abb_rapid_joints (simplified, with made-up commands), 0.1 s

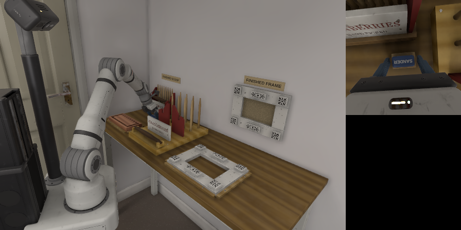R joints -61 39 84 -22 39 50, 442 572 31, 37 18 -91, 43 -90 0, 75. Torso joints 364. Base. Camera 184 -736 564, 26 89 -36, 96 -28 2
MoveAbsJ [-60.7,38.6,84.2,-22.1,39.1,50.4], v10, fine, tool0;
g_MoveTo 75.0;
Set_torso [363.7];
Set_base [0.0,0.0,0.0];

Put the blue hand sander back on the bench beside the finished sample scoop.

MoveAbsJ [-60.6,38.2,84.3,-21.9,39.4,50.2], v20, fine, tool0;
Set_base [0.1,0.0,0.0];
